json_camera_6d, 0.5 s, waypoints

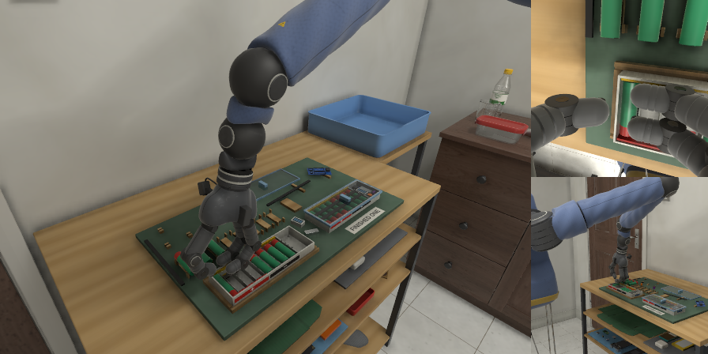R -90 177 617, -20 93 32, 71 -9 70, 16, tips 0 -20 159, 15 18 160, -15 18 160. Base. Camera 520, 1 -87 -50
{"arm": {"position": [-0.090, 0.177, 0.617], "rotation": [-0.681, -0.362, 0.636, 0.705, -0.091, 0.703], "gripper": 0.016, "thumb": [0.000, -0.020, 0.159], "index": [0.015, 0.018, 0.160], "middle": [-0.015, 0.018, 0.160]}, "base": [0.000, 0.000, 0.000]}

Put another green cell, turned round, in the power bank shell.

{"arm": {"position": [-0.156, 0.155, 0.651], "rotation": [-0.680, -0.363, 0.637, 0.723, -0.474, 0.502], "gripper": 0.016, "thumb": [0.000, -0.020, 0.159], "index": [0.015, 0.018, 0.160], "middle": [-0.015, 0.018, 0.160]}, "base": [0.000, 0.000, -0.002]}
